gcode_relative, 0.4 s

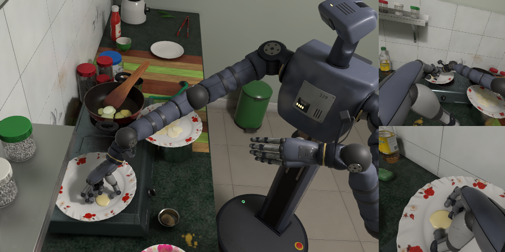R 809 -297 126, 20 42 -89, 91 -42 0, 32, tips 16 14 108, 16 79 109, 6 44 74, -10 40 66, -22 39 59. L 462 36 436, -20 -77 -60, -86 43 -27, 96, tips 15 12 123, 21 -106 124, 4 -106 125, -13 -107 122, -28 -104 102. Camera 1179 304 1110, -58 -46 -67, -69 71 11

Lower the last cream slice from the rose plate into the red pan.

T1 G91 G1 X0.1 Y0.1 Z0.0 A0.0 B0.0 C0.0 S21.8
T1 M100 (thumb) 1.6 8.7 -2.1
T1 M100 (index) 1.4 -8.2 -1.6
T2 G91 G1 X0.0 Y0.1 Z0.0
